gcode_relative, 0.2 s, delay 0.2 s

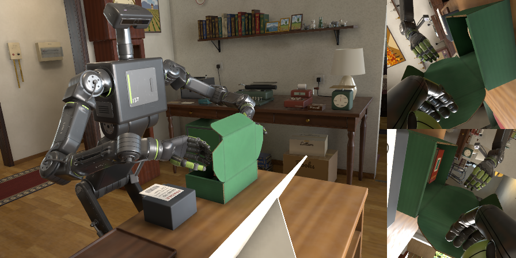R 531 -199 156, 89 30 -34, -31 95 1, 37, tips 15 21 125, 21 73 125, 4 72 126, -12 73 121, -27 76 109. L 529 162 155, 89 -30 -34, 32 95 -1, 36, tips 15 -21 125, 21 -72 125, 4 -72 125, -12 -73 122, -27 -75 109. Base. Camera 1059 -903 490, -60 76 -25, 79 60 -7

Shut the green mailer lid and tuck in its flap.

T1 G91 G1 X13.9 Y18.0 Z-1.7 A0.0 B0.0 C4.2 S36.3
T2 G91 G1 X15.3 Y-19.4 Z-1.7 A0.2 B-0.1 C-4.2 S36.2
